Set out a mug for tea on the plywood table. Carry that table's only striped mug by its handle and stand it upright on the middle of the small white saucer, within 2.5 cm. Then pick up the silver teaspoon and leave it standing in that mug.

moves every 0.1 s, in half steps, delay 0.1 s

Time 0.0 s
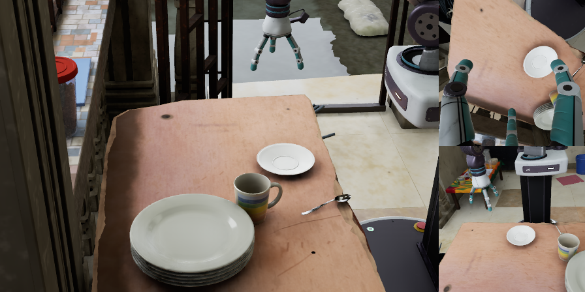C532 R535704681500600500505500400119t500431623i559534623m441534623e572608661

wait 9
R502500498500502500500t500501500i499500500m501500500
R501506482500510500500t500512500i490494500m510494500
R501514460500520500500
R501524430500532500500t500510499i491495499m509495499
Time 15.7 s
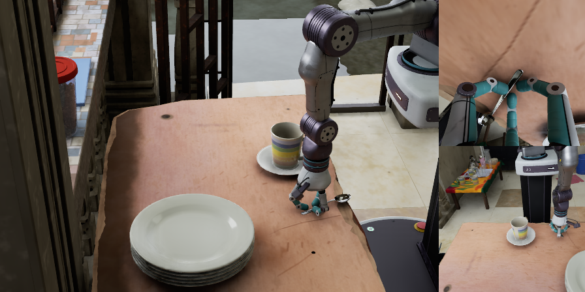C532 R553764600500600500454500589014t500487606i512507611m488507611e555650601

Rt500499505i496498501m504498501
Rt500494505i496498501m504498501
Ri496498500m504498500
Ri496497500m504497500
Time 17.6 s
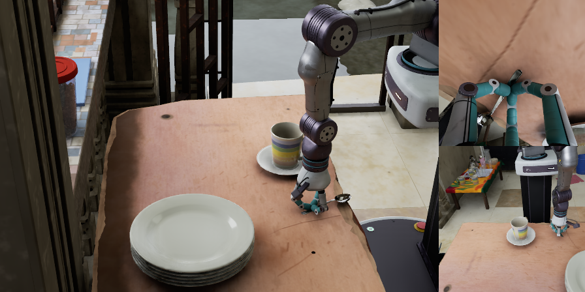C532 R553764601500600500455500589005t500489606i507504610m493504609e555650601

R500494500t500489506
R502496500t500491506
R502500500t500499501i502501500
R500506500t500502499
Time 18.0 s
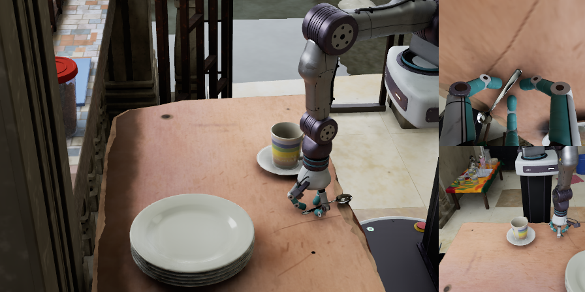C532 R553763600500600500454500589029t500476613i517510611m482510611e555649601

R500508502
R500508502t500502499
hold
R500506502
hold
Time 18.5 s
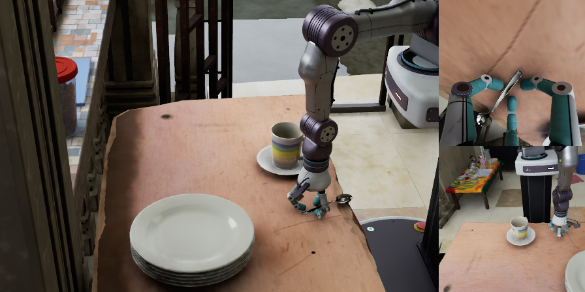C532 R553764600500600500454500589027t500480610i518510610m482510610e555650601

Rt500500501
Rt500504501i497498501m503498501
hold
Rt500504501i497498501m503498501
Rt500503501i496498501m504498501
hold
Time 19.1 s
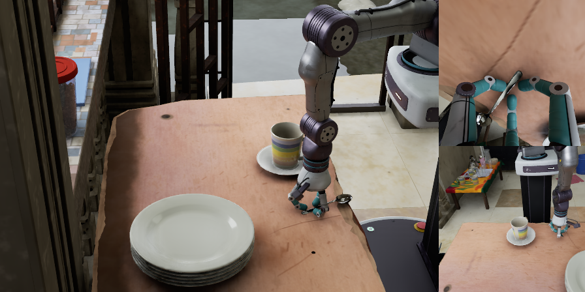C532 R553764600500600500454500589021t500483610i515509610m485509610e555650601

Rt500503501i496498501m504498501
Rt500503501i496498501m504498501
Rt500503501i496498501m504498501
Rt500498501i496498501m504498501
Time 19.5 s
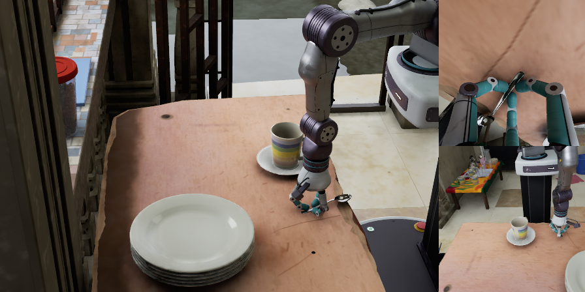C532 R553764600500600500454500589011t500487611i511506611m490506611e555650601

Ri496498500m500500501
Ri496498500m499501500
Ri496498500
Ri496498501
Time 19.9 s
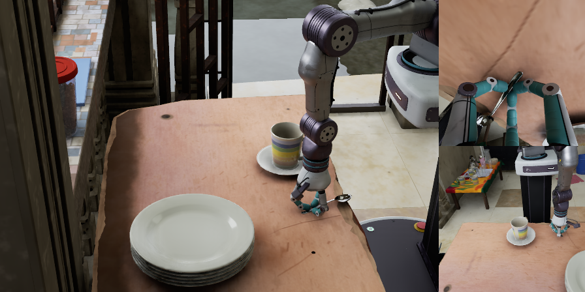C532 R553764600500600500455500589009t500486610i507504610m491505610e555650601

hold
Rt500499501i498499501
Rt500503499i498499498m503498498
Ri496498497m504498497
Rt500504499m504498498
hold
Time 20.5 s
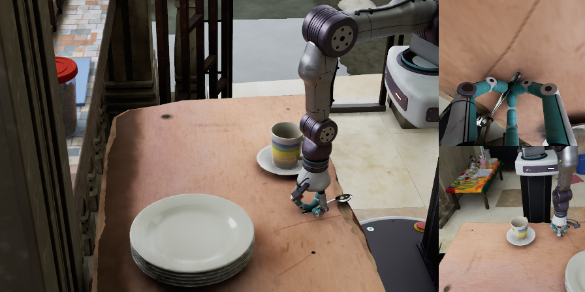C532 R553764600499600500455500589006t500486610i506503610m493504608e555650601

hold
R502492502
R502474502500498498500
R500446504502492498500
R501426508502484496500
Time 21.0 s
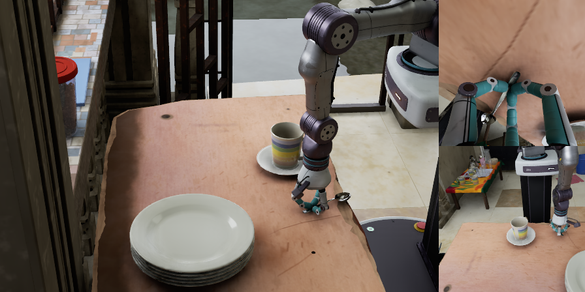C532 R553762600500600500454500589005t500487611i505503610m493504609e556648601

R499426514503464490500t500504498i496498498m502499499
R499438520505446484500
R500450522503438480500
R500458522500438478500
